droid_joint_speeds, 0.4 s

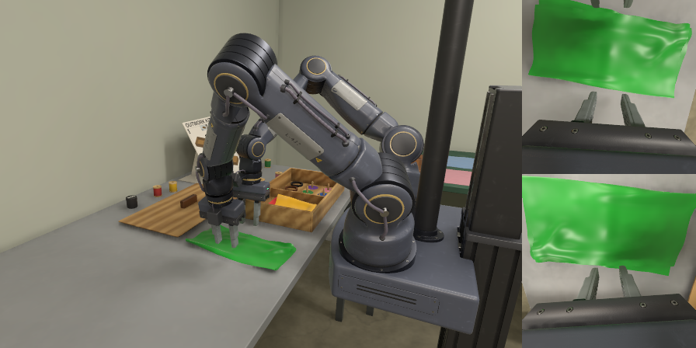R joints -10 56 22 97 -48 49 -34, 447 8 57, -1 6 -100, 100 9 0, 33. L joints 17 41 23 109 -41 40 -55, 438 154 61, 0 -18 -98, -100 0 0, 40. Torso joints 530. Base. Camera -12 876 510, 42 -86 -30, -90 -44 1

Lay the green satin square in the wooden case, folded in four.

[-0.05, -0.02, -0.05, 0.07, 0.01, -0.07, 0.20, 0.69, -0.02, 0.02, -0.02, -0.01, 0.00, -0.01, 0.03, 0.64, 0.000, 0.000, 0.000, 0.000]
